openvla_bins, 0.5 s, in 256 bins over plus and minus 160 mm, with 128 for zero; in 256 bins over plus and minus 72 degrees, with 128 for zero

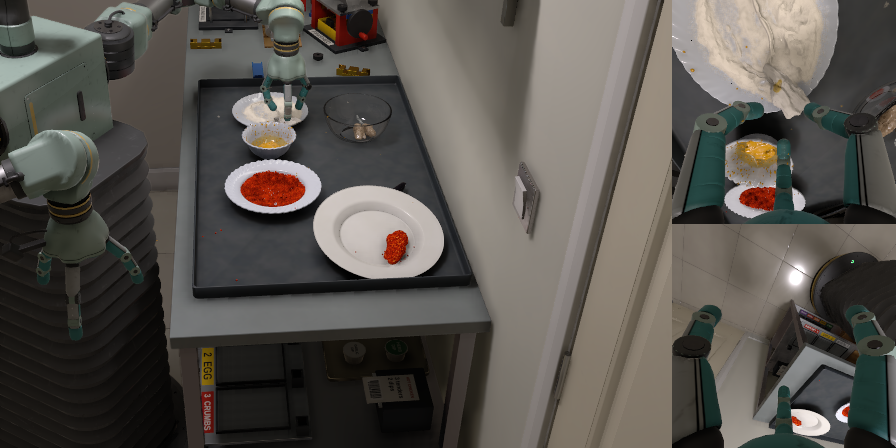R -377 105 1332, -3 81 59, -6 -59 81, 142, tips 0 -82 147, 71 41 147, -71 41 147. L -120 -281 2149, -3 81 59, 80 -33 50, 53, tips 0 34 147, 30 -17 147, -29 -17 146. Base. Camera 1108, 3 -81 -59

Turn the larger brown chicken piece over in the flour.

128 128 128 128 128 128 255 128 128 128 128 128 128 128 128 128 141 138 134 148 82 105 100 128 129 128 129 127 129 127 128 128 128 128 128
